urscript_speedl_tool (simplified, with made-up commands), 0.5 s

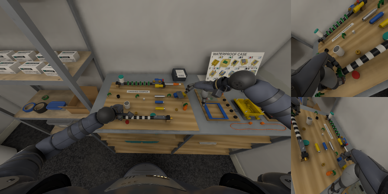R 282 429 355, 0 100 0, -56 0 83, 96, tips 15 -12 123, 21 106 124, 4 106 125, -13 107 122, -28 104 102. L -156 569 312, 0 100 -1, -1 -1 -100, 14, tips 14 -27 124, 15 -66 125, 6 -45 62, -10 -43 56, -22 -42 51. Base. Head 0 50. Camera 631, 0 77 64, 100 0 0

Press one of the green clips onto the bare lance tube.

right: speedl(in_tool([0.000, 0.000, 0.000, 0.00, 0.00, 0.00]), a=5)
right: rq_move(0)
right: set_thumb([0.000, 0.000, 0.000])
right: set_index([0.000, 0.000, 0.000])
right: set_middle([0.000, 0.000, 0.000])
right: set_ring([0.000, 0.000, 0.000])
right: set_little([0.000, 0.000, 0.000])
left: speedl(in_tool([0.000, 0.004, 0.011, 0.00, -0.01, -0.02]), a=5)
left: rq_move(255)
left: set_thumb([0.008, -0.057, -0.034])
left: set_index([0.012, 0.055, -0.035])
left: set_middle([0.000, 0.000, 0.002])
left: set_ring([0.000, 0.002, 0.003])
left: set_little([0.000, -0.001, 0.002])
set_base([0.000, 0.000, 0.000])
set_head([0.00, 0.00])
